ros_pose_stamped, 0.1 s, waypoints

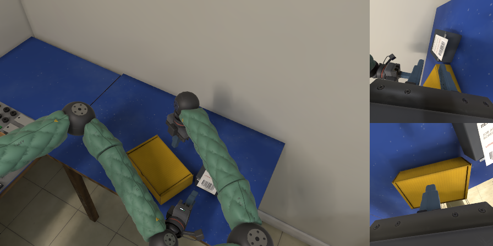R 822 -71 151, -20 6 -98, -30 -95 0, 0. L 676 -253 142, 95 11 -28, -28 -2 -96, 35. Base. Camera 247 -460 1154, 53 33 -78, 57 -82 5
right_pose: {position: {x: 0.8221, y: -0.0709, z: 0.1509}, orientation: {x: -0.983, y: 0.151, z: 0.105, w: 0.016}}
right_gripper: {position: 0.0000}
left_pose: {position: {x: 0.6762, y: -0.2530, z: 0.1424}, orientation: {x: -0.595, y: 0.535, z: -0.397, w: 0.450}}
left_gripper: {position: 0.0351}
base: {forward: 0.0000, left: 0.0000, turn_left: 0.000}

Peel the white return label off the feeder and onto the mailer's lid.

right_pose: {position: {x: 0.8223, y: -0.0707, z: 0.1498}, orientation: {x: -0.983, y: 0.151, z: 0.104, w: 0.016}}
right_gripper: {position: 0.0001}
left_pose: {position: {x: 0.6907, y: -0.2626, z: 0.1231}, orientation: {x: -0.597, y: 0.547, z: -0.389, w: 0.440}}
base: {forward: 0.0000, left: 0.0000, turn_left: -0.001}
